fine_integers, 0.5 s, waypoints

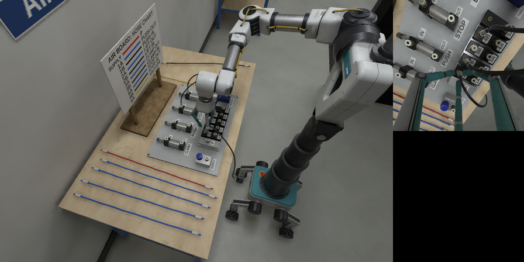R 487 56 947, 0 0 -100, -100 3 0, 23, tips 0 -18 199, 15 9 199, -16 10 199. Base. Camera 327 669 1841, 18 -53 -83, -95 -30 -1
48743,5620,94660,-21889,22518,-23,2339,0,-1794,19938,1548,908,19936,-1573,955,19949,0,0,0

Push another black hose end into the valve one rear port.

52557,4057,104157,-21901,22544,-4,2369,0,-1824,19936,1626,927,19944,-1631,986,19951,75,-23,2
